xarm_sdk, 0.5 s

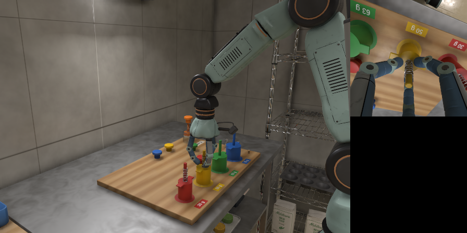R 372 22 99, 0 -1 -100, 10 99 -1, 23, tips 0 -20 146, 17 9 146, -16 10 147. Base. Camera -92 721 477, 62 -74 -26, -76 -64 0
arm.set_servo_cartesian([371.6, 22.1, 99.2, -179.7, -0.2, 174.1])
arm.set_gripper_position(136)
arm.move_thumb(0.0, -19.6, 146.3)
arm.move_index(17.0, 9.4, 146.4)
arm.move_middle(-16.5, 9.7, 146.7)
base.move(0.0, 0.0, 0.0)

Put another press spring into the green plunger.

arm.set_servo_cartesian([371.6, 22.1, 110.7, -179.7, -0.2, 174.1])
arm.set_gripper_position(160)
arm.move_thumb(0.0, -21.4, 146.3)
arm.move_index(18.1, 9.9, 146.4)
arm.move_middle(-19.1, 11.4, 146.7)
base.move(-0.2, 0.2, 0.0)
